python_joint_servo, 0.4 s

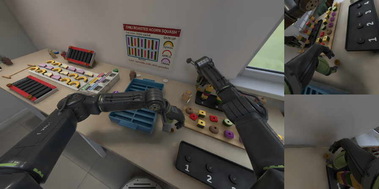R joints 72 27 -52 43 22 -85 69, 675 -411 51, -1 0 -100, 48 -88 0, 34, tips 15 23 125, 24 72 125, 6 72 125, -10 41 66, -22 39 60. L joints 73 9 -83 102 68 -61 11, 360 -151 46, -1 0 -100, -15 99 0, 36, tips 16 -21 124, 24 -72 125, 6 -72 126, -10 -40 66, -21 -39 60. Torso joints 419. Base. Head 0 44. Camera 106 -3 512, 72 0 -70, 0 -100 0
right.servo_j([1.260, 0.475, -0.902, 0.758, 0.391, -1.477, 1.203])
right.gripper.move(0.034)
right.move_thumb(0.015, 0.023, 0.125)
right.move_index(0.024, 0.072, 0.125)
right.move_middle(0.006, 0.072, 0.125)
right.move_ring(-0.010, 0.041, 0.066)
right.move_little(-0.022, 0.039, 0.060)
left.servo_j([1.282, 0.153, -1.449, 1.781, 1.190, -1.065, 0.200])
left.gripper.move(0.036)
left.move_thumb(0.016, -0.021, 0.124)
left.move_index(0.024, -0.072, 0.125)
left.move_middle(0.006, -0.072, 0.126)
left.move_ring(-0.010, -0.040, 0.066)
left.move_little(-0.021, -0.039, 0.060)
torso.move(0.419)
base.move(0.000, 0.000, 0.000)
head.move(-0.001, 0.767)

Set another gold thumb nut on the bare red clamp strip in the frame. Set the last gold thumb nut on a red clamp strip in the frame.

right.servo_j([1.308, 0.362, -0.907, 0.506, 0.332, -1.446, 1.326])
right.gripper.move(0.029)
right.move_thumb(0.015, 0.026, 0.124)
right.move_index(0.024, 0.068, 0.125)
right.move_middle(0.006, 0.068, 0.125)
right.move_ring(-0.010, 0.040, 0.066)
right.move_little(-0.021, 0.039, 0.060)
left.servo_j([1.238, 0.150, -1.480, 1.765, 1.143, -1.032, 0.193])
left.gripper.move(0.025)
left.move_thumb(0.015, -0.026, 0.124)
left.move_index(0.024, -0.067, 0.125)
left.move_middle(0.006, -0.066, 0.126)
left.move_ring(-0.010, -0.040, 0.065)
